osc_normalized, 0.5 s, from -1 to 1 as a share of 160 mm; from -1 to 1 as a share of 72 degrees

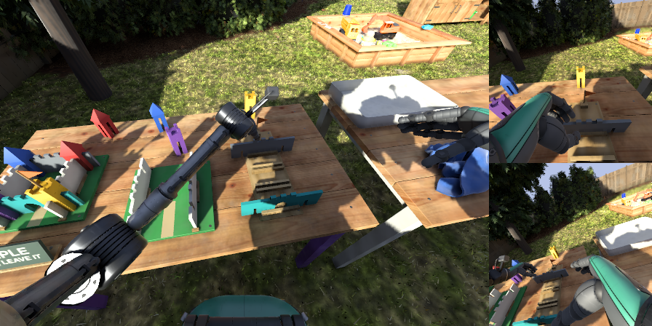R 416 -337 300, 14 81 -57, 98 -18 -1, 96, tips 15 -12 123, 21 106 124, 4 106 125, -13 107 122, -28 104 102. L 608 -31 149, 24 -45 -86, -89 -46 -1, 26, tips 15 -27 124, 21 -68 125, 4 -67 125, -12 -68 122, -28 -70 110. Base. Head 0 41. Camera 147 0 550, 64 0 -77, 0 -100 0

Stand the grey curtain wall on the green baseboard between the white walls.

[0.000, 0.000, 0.000, 0.000, 0.000, 0.000, -1.00, 0.000, 0.000, 0.000, 0.000, 0.000, 0.000, 0.000, 0.000, 0.000, 0.000, 0.000, 0.000, 0.000, 0.000, 0.000, 0.187, -0.278, -0.011, -0.151, -0.090, -0.206, 0.46, 0.000, 0.000, 0.000, 0.000, 0.000, 0.000, 0.000, 0.000, 0.000, 0.000, 0.000, 0.000, 0.000, 0.000, 0.000, 0.000, 0.000, 0.000, 0.000, 0.000]
